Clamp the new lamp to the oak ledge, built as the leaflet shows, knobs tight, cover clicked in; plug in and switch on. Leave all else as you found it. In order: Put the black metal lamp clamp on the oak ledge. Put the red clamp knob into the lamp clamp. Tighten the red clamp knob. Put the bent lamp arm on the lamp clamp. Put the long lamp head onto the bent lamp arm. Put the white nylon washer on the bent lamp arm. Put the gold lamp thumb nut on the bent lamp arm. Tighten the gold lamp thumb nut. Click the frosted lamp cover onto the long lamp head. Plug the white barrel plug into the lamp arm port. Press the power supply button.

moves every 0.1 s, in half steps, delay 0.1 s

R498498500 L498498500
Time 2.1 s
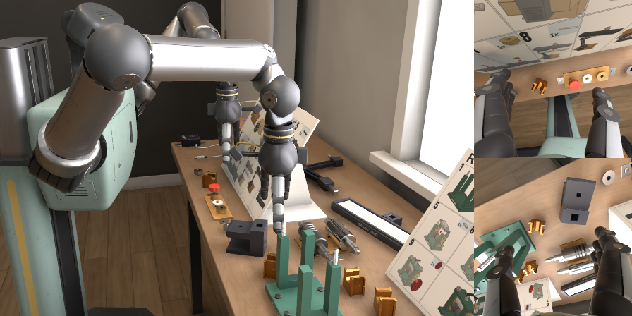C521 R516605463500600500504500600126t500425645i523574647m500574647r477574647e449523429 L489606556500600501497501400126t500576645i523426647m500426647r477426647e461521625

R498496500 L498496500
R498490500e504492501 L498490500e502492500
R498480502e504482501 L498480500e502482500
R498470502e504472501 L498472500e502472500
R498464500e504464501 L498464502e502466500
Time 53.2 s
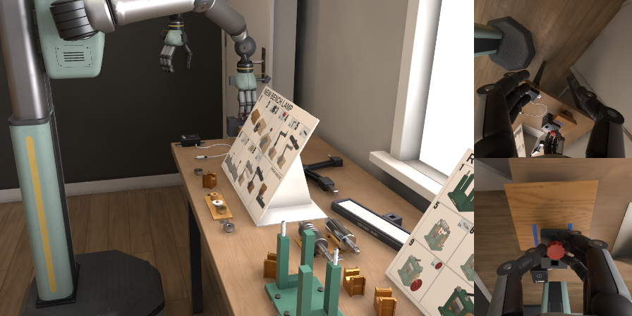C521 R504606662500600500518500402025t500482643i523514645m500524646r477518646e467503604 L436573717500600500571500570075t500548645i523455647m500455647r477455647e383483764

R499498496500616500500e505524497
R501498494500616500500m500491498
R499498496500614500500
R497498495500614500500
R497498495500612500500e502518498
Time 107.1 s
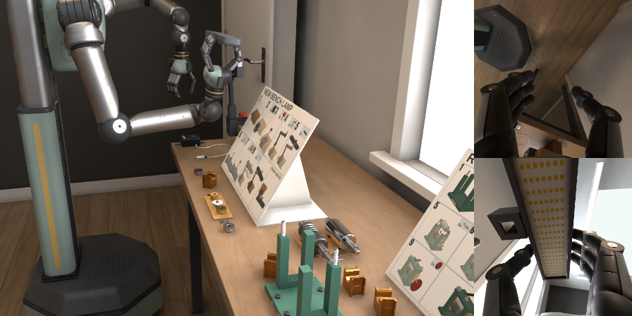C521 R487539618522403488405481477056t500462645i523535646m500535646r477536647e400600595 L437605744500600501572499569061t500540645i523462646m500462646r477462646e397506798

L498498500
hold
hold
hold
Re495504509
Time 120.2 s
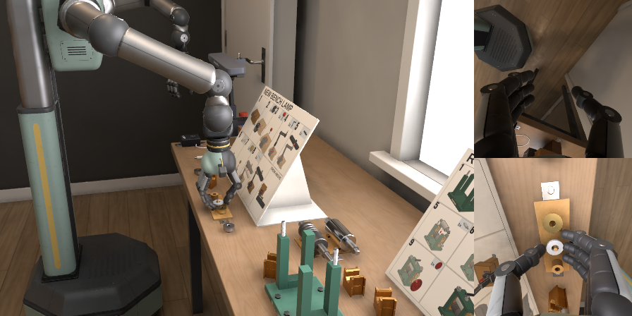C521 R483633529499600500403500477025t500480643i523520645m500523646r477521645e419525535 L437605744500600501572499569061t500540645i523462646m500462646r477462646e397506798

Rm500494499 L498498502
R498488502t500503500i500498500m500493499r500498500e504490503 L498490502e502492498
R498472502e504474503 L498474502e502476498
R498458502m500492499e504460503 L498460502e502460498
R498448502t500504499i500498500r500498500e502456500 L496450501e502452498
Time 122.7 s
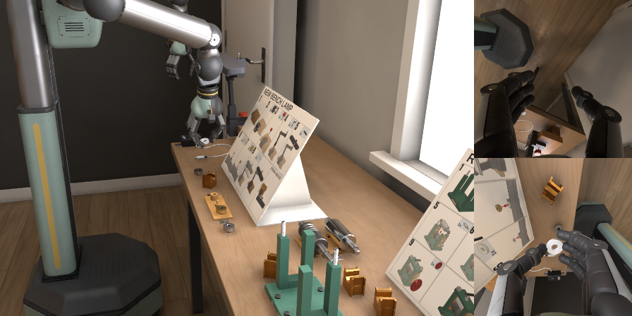C521 R471605584492597524404499472023t500482643i523515645m500522647r477516645e417505534 L437585744500600501572499569061t500540645i523462646m500462646r477462646e397486798

R462460614513494508500e530494516
R464454612513494508500
R463450610513494508500
R461446608511494508500
R461440606509494507500
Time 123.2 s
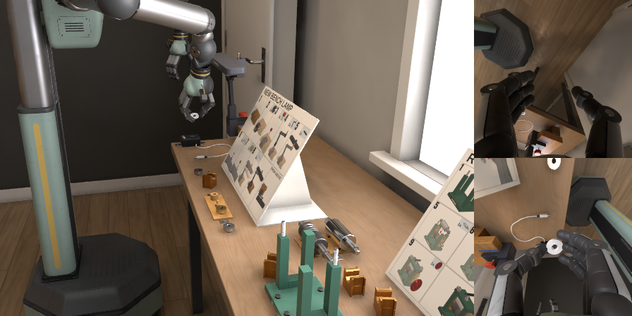C521 R461593615484593534406496467023t500482643i523515645m500522647r477516645e424504538 L437585744500600501572499569061t500540645i523462646m500462646r477462646e397486798

R463436604509494507500
R466432598507494509500
R469426597505494509500
R473418593505494507500
R480414588503494505500
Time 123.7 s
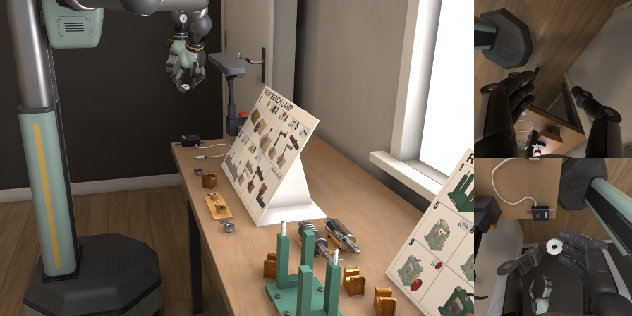C521 R452575643475589538408491461023t500482643i523515645m500522647r477516645e436502548 L437585744500600501572499569061t500540645i523462646m500462646r477462646e397486798

R492412584499494504500e559460569
R509410580498496502500e554436574
R535414569496500499500e542416574
R557424552493504495500e528408573
R579436529489506490500e515406567
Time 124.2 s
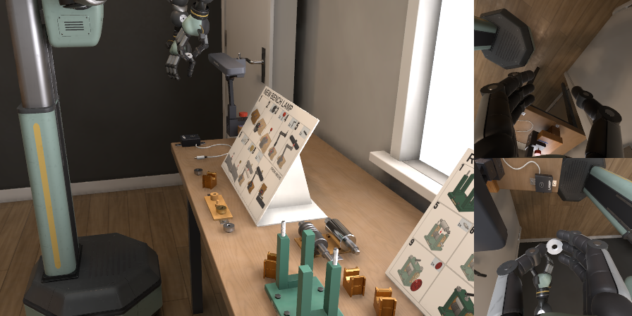C521 R457551664473589536409489460023t500482643i523515645m500522647r477515645e450488566 L437586745500600501572500569061t500540645i523462646m500462646r477462646e397486798

R593448503486508488500e504410559
R597462471482510485500e492414545
R594474444478510483500e483420536
R586482421476510483500e476426527
R575484407474510482500e477440521
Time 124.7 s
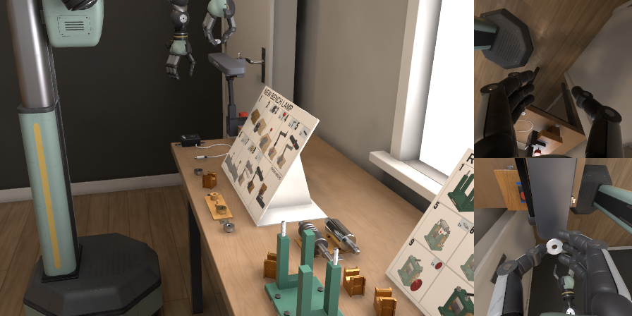C521 R483540658487597522405495468023t500482643i523515645m500522647r477515645e450464579 L437585745500600501572500569061t500540645i523462646m500462646r477462646e397486798

R562486404472510484500e484460516
R549492410474508486500e490478513
R532508432481506491500e499494508
R516520456487504494500
R505518478
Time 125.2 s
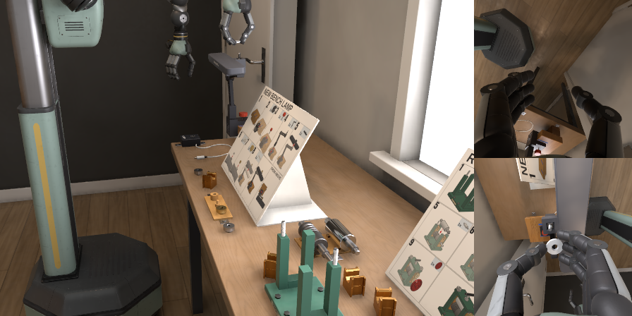C521 R497539636499600502403500476023t500482643i523515645m500522647r477515645e445454582 L437585744500600501572499569061t500540645i523462646m500462646r477462646e397486798

hold
hold
hold
R498498500
hold
R503508496
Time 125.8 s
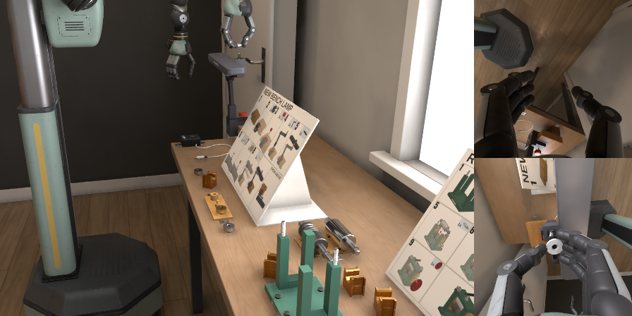C521 R498541634500600500403500476023t500482643i523515645m500522647r477515645e446454582 L437585744500600501572499569061t500540645i523462646m500462646r477462646e397486798

R505516493
R505518493
R503514496
R500512498
R498514498t500505499i500499500m500490497r500499500
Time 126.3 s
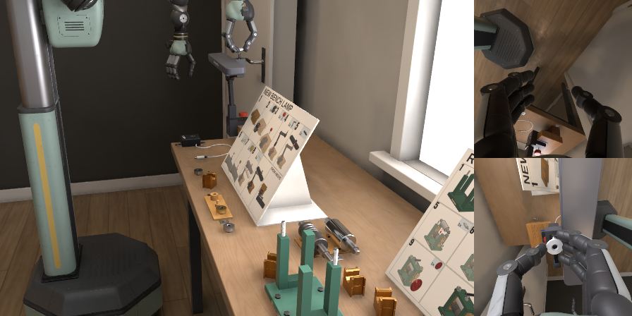C521 R499545633500600500403500476023t500482643i523515645m500522647r477515645e447456582 L437585744500600501572500569061t500540645i523462646m500462646r477462646e397486798

R498516500
R498516500
hold
R496502499
hold
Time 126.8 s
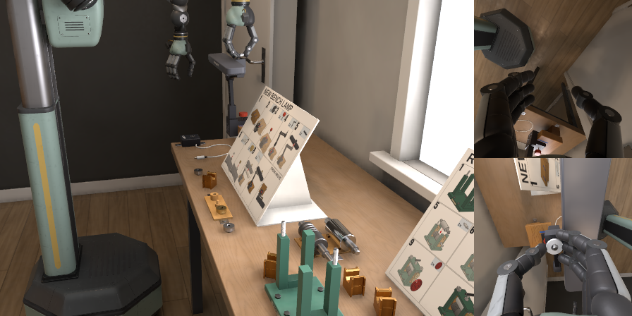C521 R499549633500600500403500477023t500481644i523514645m500522647r477515645e448458581 L437585744500600501572499569061t500540645i523462646m500462646r477462646e397486798

hold
hold
hold
R498498498
R497498495
hold
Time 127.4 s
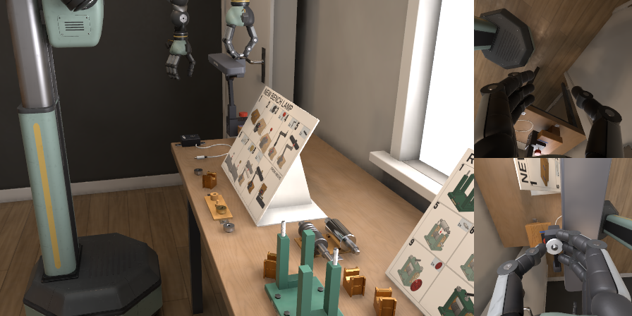C521 R499549633500600500403500476023t500481644i523514645m500522647r477515645e448458581 L437585744500600501572499569061t500540645i523462646m500462646r477462646e397486798

hold
R498500500
hold
Rt500503499m500495499
Rt500499500m500499500
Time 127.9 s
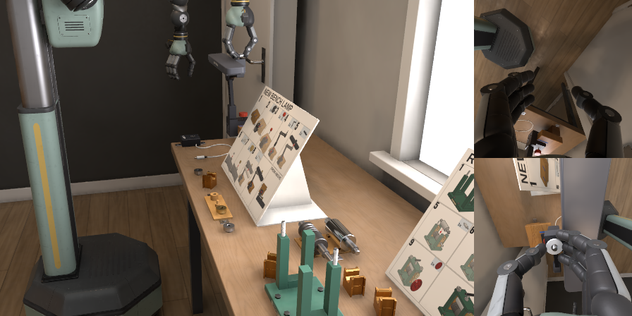C521 R499549633500600500403500477023t500481644i523514645m500522647r477515645e448458581 L437585744500600501572499569061t500540645i523462646m500462646r477462646e397486798

Ri500501500m500501500r500501500
Rt500499500
Rt500499500i500502500m500501500r500502500
Rt500499500i500502500m500501500r500502500
Rt500495500i500506500m500505499r500506500
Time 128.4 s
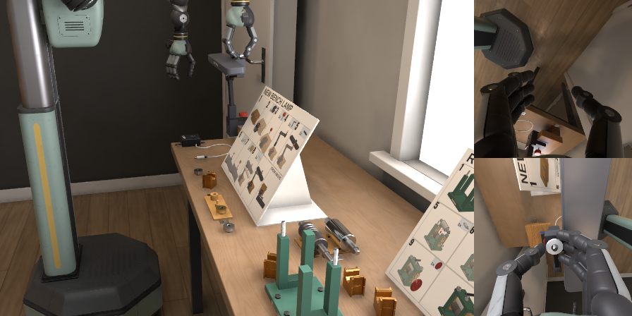C521 R499549633500600500403500477027t500480644i523515645m500524647r477516645e448458581 L437585744500600501572499569061t500540645i523462646m500462646r477462646e397486798

Rt500491500i500512501m500507499r500511501
Rt500490500i500513501m500507499r500512501
Rm500503500
hold
hold
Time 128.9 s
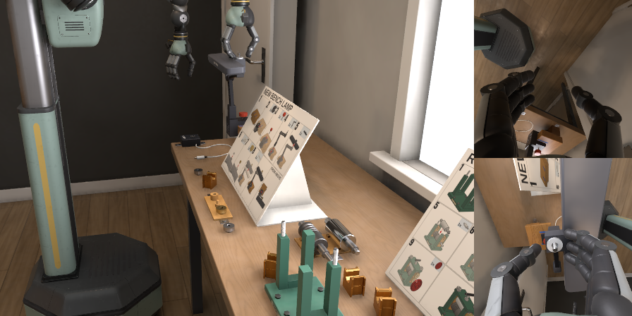C521 R499549633500600500403500476043t500471644i523527646m500531646r477527646e448458581 L437585744500600501572499569061t500540645i523462646m500462646r477462646e397486798

R498496500
R498494500r500501500
R498488498t500500501
R498478498
R507470491505500497500
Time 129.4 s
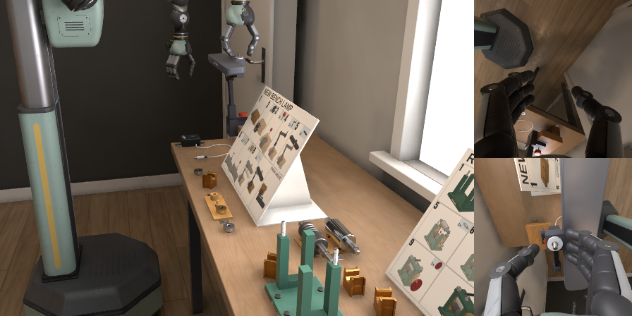C521 R499547632500600500403500477045t500469645i523529646m500530647r477529646e448458581 L437585744500600501572500569061t500540645i523462646m500462646r477462646e397486798

R521468479509500493500
R536476459516500490500
R553492437524502485500
R562504416527502481500
R560514399525502481500
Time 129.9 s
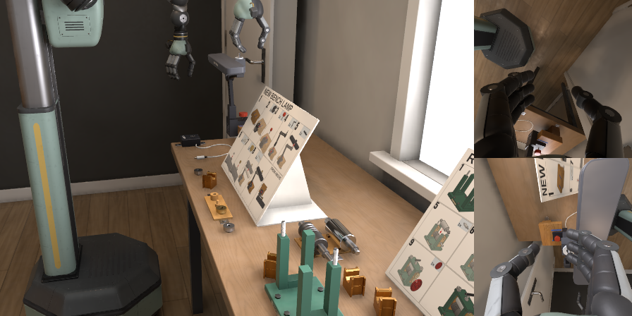C521 R510542622509599514403512478044t500469645i523529646m500530647r477530646e443460570 L437585745500600500572500569061t500540645i523462646m500462646r477462646e397486798

R549520392520502485500e472560425
R536524388514504486500e471566431
R520530388510504487500
R505538390507502491500
R490550396e466548455
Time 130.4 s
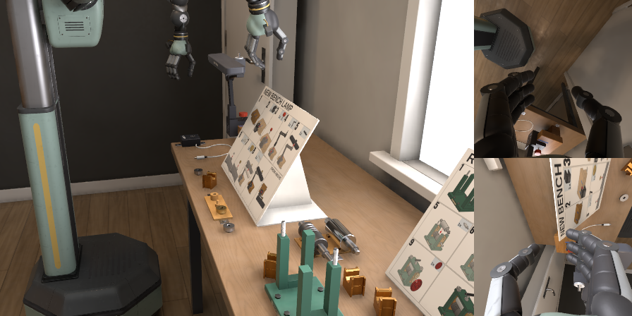C521 R520549592522593529405528483044t500469645i523529646m500530647r477530646e434475550 L437585744500600501572500569061t500540645i523462646m500462646r477462646e397486798

R475560402500502498500
R466566409500502502500
R459572416497500504500e472542472
R457578419493500505500
R458582422491500507500 L498500502
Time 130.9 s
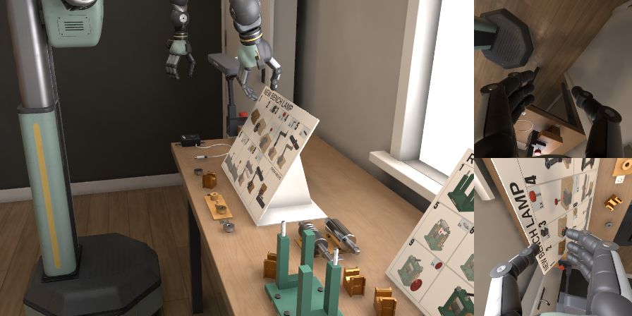C521 R512568566521593528405527484044t500469645i523529646m500530647r477530646e424487539 L437585744500600501572499569061t500540645i523462646m500462646r477462646e397486798

R462582426489500509500
R462582426487500508500
R460582426486500510500
R456582423486500510500e508532503
R454580423484498510500e507534505
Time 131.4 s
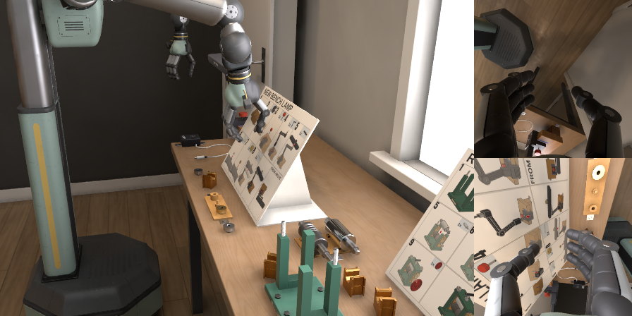C521 R502592544513598518403516481044t500469645i523529646m500530647r477530646e422494537 L437585744500600501572499569061t500540645i523462646m500462646r477462646e397486798

R450578420483498510500
R454572425484498510500
R452574427484498510500
R456574437485498508500
R465578449487498506500
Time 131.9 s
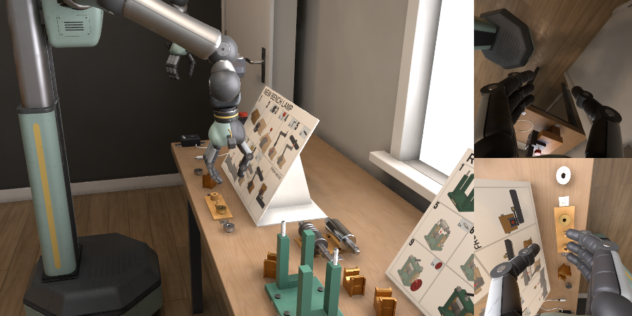C521 R489614523502600504403503477044t500469645i523529646m500530647r477530646e424502538 L437585744500600501572499569061t500540645i523462646m500462646r477462646e397486798

R478558471
R487526488
R494502499498500500500
hold
R498496502
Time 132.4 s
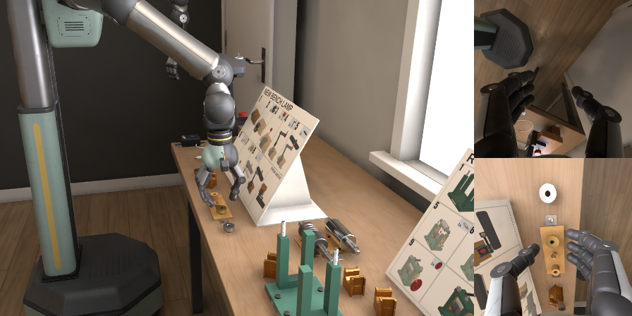C521 R485624517500600500403500476044t500469645i523529646m500530647r477530646e427507541 L437585744500600501572499569061t500540645i523462646m500462646r477462646e397486798

R499506504
R499524508
R499536510t500504500i500497500m500496500r500497500
R497538508t500508500i500494500m500493500r500494500
R497528504t500511500i500490500m500490500r500490500
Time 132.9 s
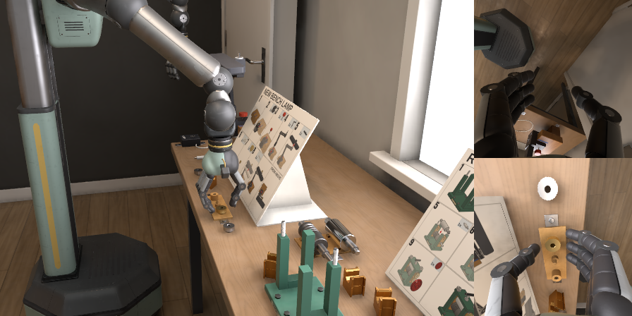C521 R485630518500600500403500476041t500470645i523528646m500529647r477528646e429510542 L437585744500600501572499569061t500540645i523462646m500462646r477462646e397486798

Rt500512500i500489501m500489500r500489501
R498500502t500506499i500494500m500495500r500490500
Rt500503500i500496500m500498500r500495500
Rt500504498i500499499m500498499r500499499
Rt500509497i500497499m500495499r500499499
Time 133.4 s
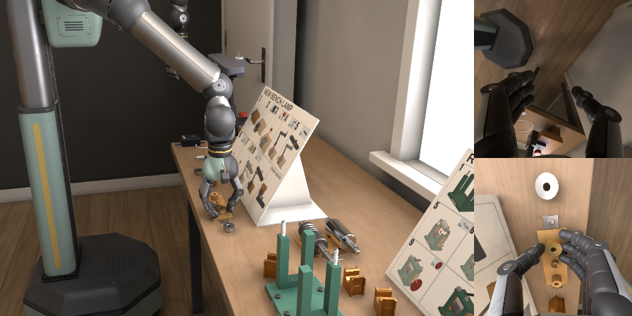C521 R485632518500600500403500477026t500478646i523518647m500521647r477516647e430513544 L437585744500600501572499569061t500540645i523462646m500462646r477462646e397486798

Rt500514495i500496499m500492498r500496498
Rt500515494i500494498r500495498
hold
R494488501t500514495
R494468501t500512496i500499500m500491498
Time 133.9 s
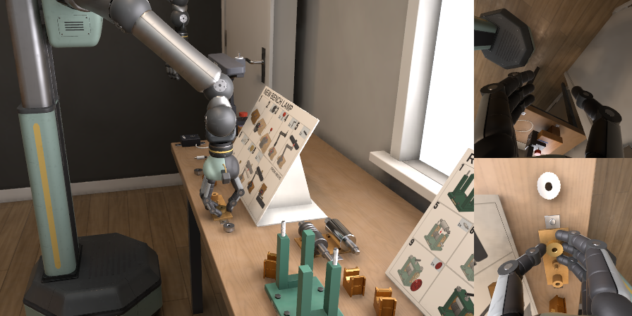C521 R485632518500600500403500476023t500482644i523512644m500523647r477512644e430513544 L437585744500600501572499569061t500540645i523462646m500462646r477462646e397486798

R503448508502498498500t500509497m500487496
R513436522506492499500m500485495
R525430540510484499500
R536430558514476498500
R543430571517468496500
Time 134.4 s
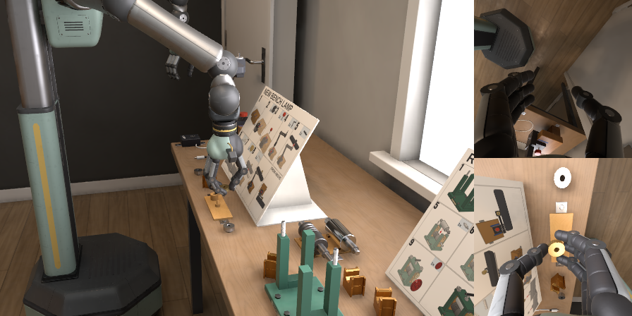C521 R489618525501600505405502468023t500484644i523512645m500524647r477512644e427506541 L437585744500600501572499569061t500540645i523462646m500462646r477462646e397486798

R546428579519464495500
R541426582521462493500
R537422586522458489500
R533422583520458487500
R529420583519458482500
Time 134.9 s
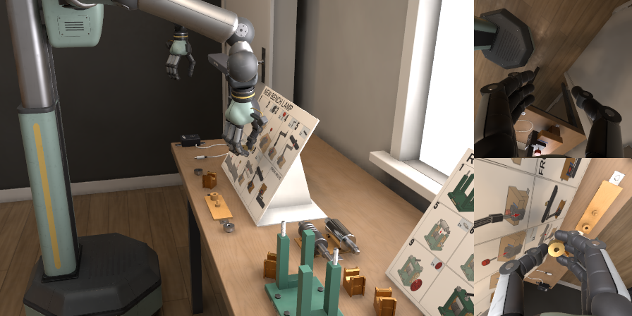C521 R502598547503597524423518438023t500484644i523512645m500524647r477512644e431498543 L437585744500600501572499569061t500540645i523462646m500462646r477462646e397486798

R527420584519458480500
R525418584517458480500
R525418582515458478500
R523416584511460477500
R521416586509460479500
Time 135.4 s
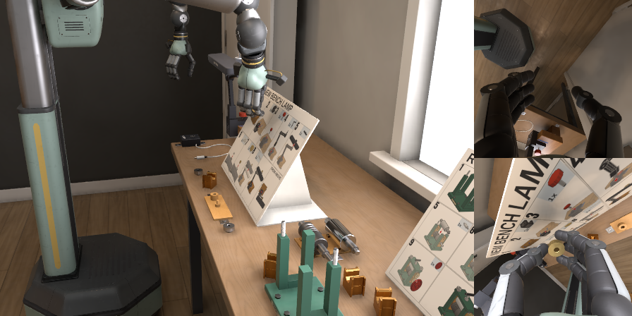C521 R510576570508591541459541418023t500484644i523512645m500524647r477512644e430492543 L437585744500600501572499569061t500540645i523462646m500462646r477462646e397486798

R522420588507460479500
R522428592503462480500t500507498i500499500m500484495
R521438600498462482500
R518446605496460485500e542460550
R511452611494460487500
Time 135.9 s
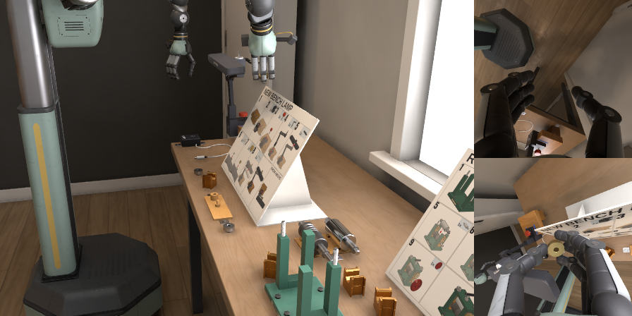C521 R517557595508588546499547411023t500483644i523511645m500524647r477512644e435484548 L437585744500600501572499569061t500540645i523462646m500462646r477462646e397486798

R501456611490460486500
R488458613487460488500
R475456610484458488500
R462454602479456489500
R448456584473452488500
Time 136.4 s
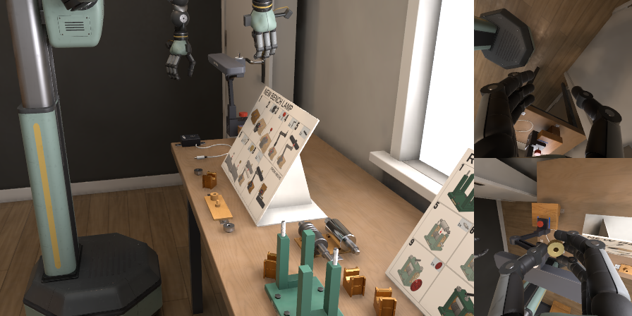C521 R515546625501593536539533414023t500483645i523511645m500523647r477512644e445473563 L437585744500600501572499569061t500540645i523462646m500462646r477462646e397486798

R439460560469448488500e505424569
R438466526467446489500e491418563
R441470492465446491500e479422552
R453488473473454494500e481446536
R472508472482468498500
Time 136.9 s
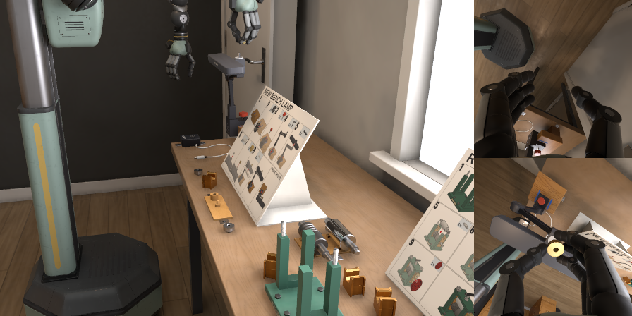C521 R500537634500600507579505439023t500483645i523511645m500523647r477512644e444454579 L437586745500600501572500569061t500540645i523462646m500462646r477462646e397486798

R487518478490484499500
R495510489496494499500
hold
hold
hold
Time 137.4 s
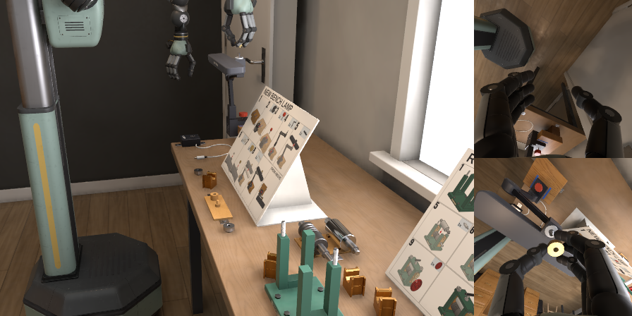C521 R497539630500600501585500448023t500483645i523511645m500523647r477512644e442450580 L437585744500600501572500569061t500540645i523462646m500462646r477462646e397486798

R496498499
hold
R500502502
R501504506
R501506510
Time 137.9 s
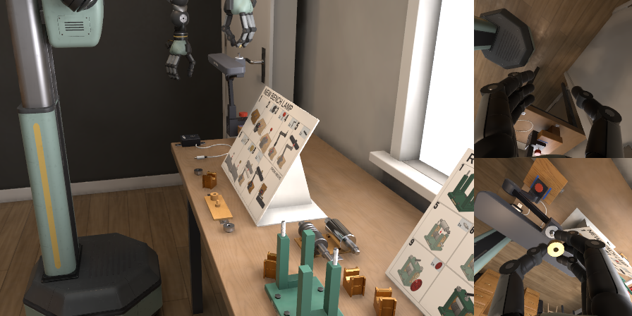C521 R497540630500600501585500448023t500483645i523511645m500523647r477512644e442451580 L437585744500600501572499569061t500540645i523462646m500462646r477462646e397486798

R499506510
R499504508
R499504508
R499506508
R499506506
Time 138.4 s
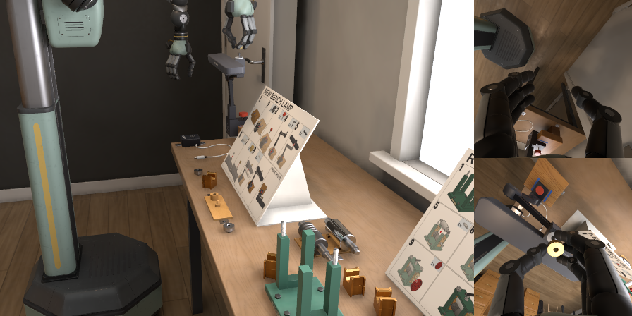C521 R498542633500600501585500448023t500483645i523511645m500523647r477512644e444451582 L437585744500600501572499569061t500540645i523462646m500462646r477462646e397486798

R497506504
R496508499
R495508495
R495506495
R496506497
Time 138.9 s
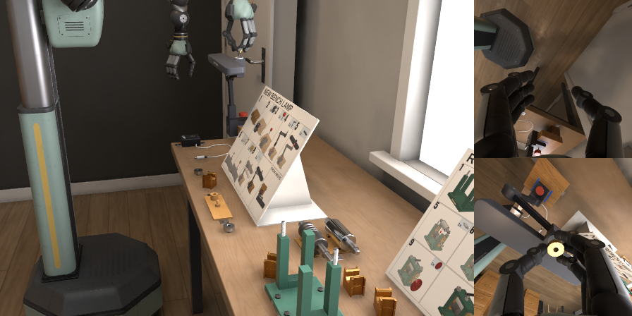C521 R498544633500600501585500448023t500483645i523511645m500523647r477512644e445453582 L437585744500600501572499569061t500540645i523462646m500462646r477462646e397486798

R498506498
R498506500
R498506500
R498506500
R496508499
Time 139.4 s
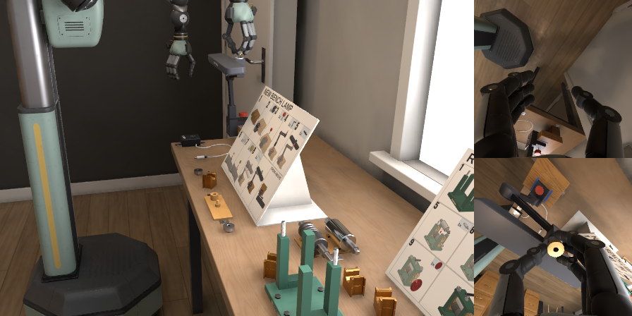C521 R498546633500600501585500448023t500483645i523511645m500523647r477512644e445454582 L437585744500600501572499569061t500540645i523462646m500462646r477462646e397486798

R496506499
hold
R498500500
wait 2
R500500500500548500500m500487496
R502500500500598500500t500506498i500501500m500489497r500500501
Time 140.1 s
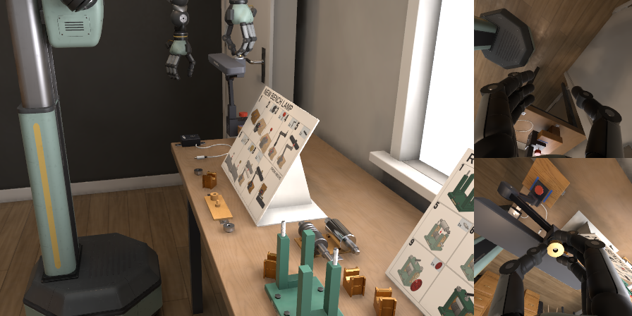C521 R498547633500600501583500444023t500483645i523511645m500523647r477512644e446454582 L437585744500600501572499569061t500540645i523462646m500462646r477462646e397486798

R502500500500614500500t500505498i500502500r500501501e512518502
R502500500500616502500t500504499i500502501m500490498r500502501
R500500498500616502500i500502501m500491498
R500500498500616500500t500504499i500502501e506508503
R500500498500616500500e503500506
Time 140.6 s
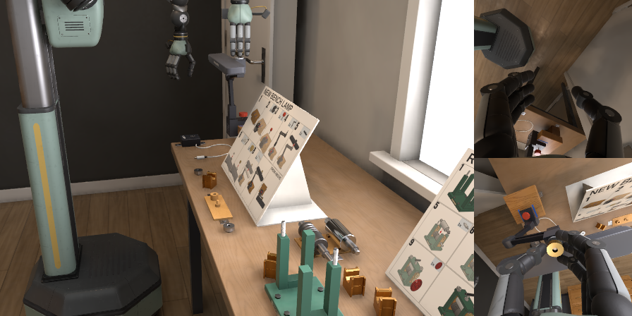C521 R499547633500600500490500401024t500482645i523513645m500523647r477513645e448459581 L437585744500600501572499569061t500540645i523462646m500462646r477462646e397486798

R501500496500616500500m500492498e503502505
R499500496500616500500e501500504
R499500496500614500500t500504499r500501501
R499500496500616500500e501500504
R497500495500616500500i500501500
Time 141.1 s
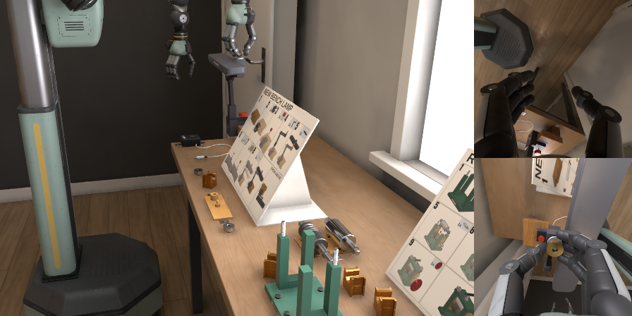C521 R499547632500600500407500464024t500482645i523514646m500523647r477514646e448459580 L437585744500600501572499569061t500540645i523462646m500462646r477462646e397486798

R495500495500616500500t500503499m500493499e501498504
R495500495500616500500e499496504
R494500497500614500500r500501500
R494502497500616500500e502502502
R494500497500616500500
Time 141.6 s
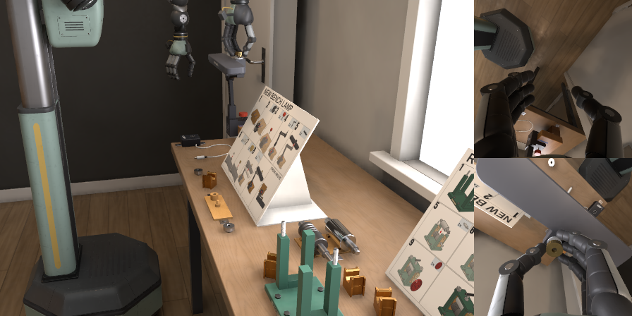C521 R499548632500600500425500566024t500481645i523515646m500522647r477515646e448460580 L437585745500600501572499569061t500540645i523462646m500462646r477462646e397486798

R494500499500614500500e501496506
R494500499500614502500t500505498m500493498
R494500499500616500500r500499499e504504503
R494502499500618500500e499498504
R494500501500616500500t500506498i500499500m500492498
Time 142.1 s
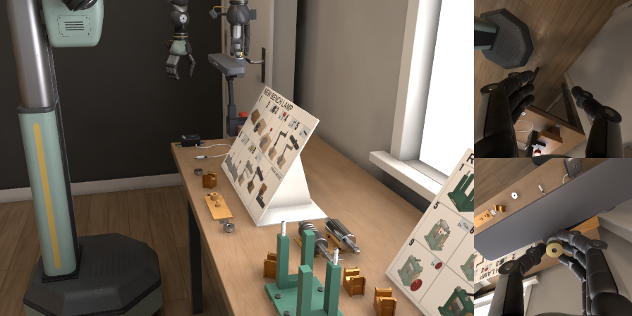C521 R498548632500600500525500597024t500481645i523515646m500522647r477515646e448459579 L437585744500600501572500569061t500540645i523462646m500462646r477462646e397486798

R495500503500616500500t500508498i500498500m500491498r500499500e503498508
R495500503500616500500t500506498m500493498r500499500
R497500504500614500500t500502500i500501500m500498500e505506505
R498500502500598500500t500499500m500501500r500501500
R498498500500518500500i500502500r500502500
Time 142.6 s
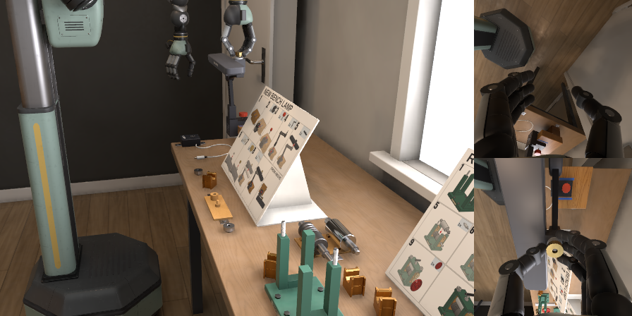C521 R497548633500600500597500523024t500481645i523514646m500523647r477513645e448460579 L437585744500600501572499569061t500540645i523462646m500462646r477462646e397486798

R499500496500432500500t500498500i500502500m500501500
R499500496500394500500i500502500m500501500r500502500e496484512
R499498496500384500500t500496500i500504500m500503500r500504500
R499496496500384500500t500493500i500508501m500506500r500508501e494480513
R500498498500384500500i500508501r500509501
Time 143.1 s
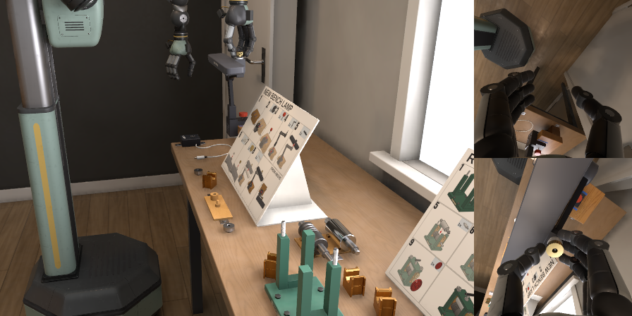C521 R498548632499600500559501581030t500478645i523518646m500526647r477517645e447458580 L437585744500600501572499569061t500540645i523462646m500462646r477462646e397486798

R500498498500386500500i500507501m500502500e496480518
R500498498500386500500i500504500m500499499e499492510
R500498500502386500500m500498499r500502500
R500500500502386500500m500497500e503502506
R500498502500384498500m500498500
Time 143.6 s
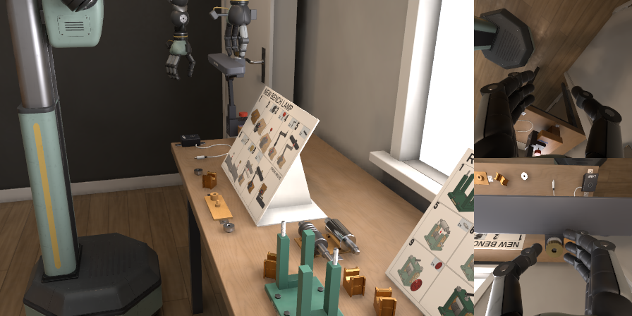C521 R498548632499600500456500590038t500473645i523525646m500528646r477525646e446454582 L437585744500600501572499569061t500540645i523462646m500462646r477462646e397486798

R500498502500386498500r500501500e505504507
R498498502500386500500
R498500500500386500500e505506505
R498498502500384498500
R498498502500384498500e503500505
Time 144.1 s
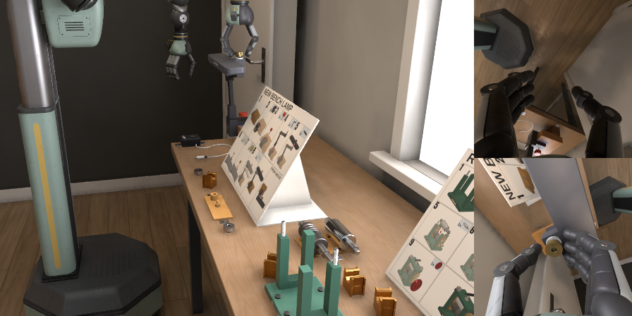C521 R499548632500600500400500503036t500473645i523526646m500526647r477526646e446454583 L437585745500600501572499569061t500540645i523462646m500462646r477462646e397486798

R496498501500386500500e506504503
R496498499500386500500
R496498499500386500500e504506503
R496498501500386500500
R496500499500388500500e504506501
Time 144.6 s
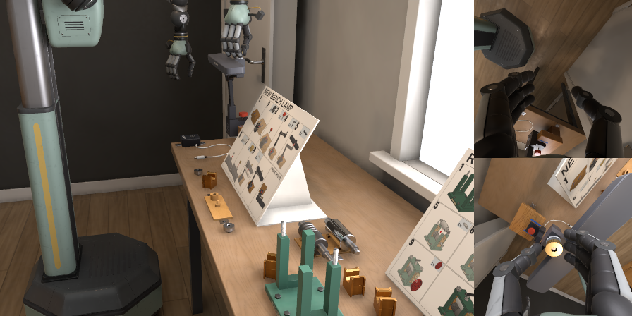C521 R498548633500600500451500413036t500473645i523526646m500526647r477526646e446454582 L437586744500600501572500569061t500540645i523462646m500462646r477462646e397486798

R496498499500384498500
R494500499500384500500e502504500
R496498499500386500500
R496498497502386500500
R496498497500390500500t500503499i500499500m500498500r500499500
